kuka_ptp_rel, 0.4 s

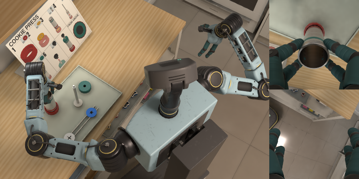R joints -48 41 88 142 -89 106 -132, 250 -447 258, 41 1 -91, 66 -70 29, 112, tips 19 -66 131, 19 66 131, -19 66 131, -19 -66 131. L joints 69 40 -64 81 72 -99 -16, 543 236 139, 1 -1 -100, -61 79 -1, 31, tips 20 22 129, 19 -25 130, -19 -23 130, -19 22 130. Torso joints 778. Base. Camera -287 457 1584, 36 -33 -87, -65 -76 1

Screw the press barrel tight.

R: PTP_REL {A1 0.05, A2 -0.62, A3 0.22, A4 -0.07, A5 0.02, A6 0.09, A7 -0.67}
L: PTP_REL {A1 0.56, A2 0.43, A3 1.74, A4 1.74, A5 -0.11, A6 -1.39, A7 8.94}
L: GRIP(15.9)
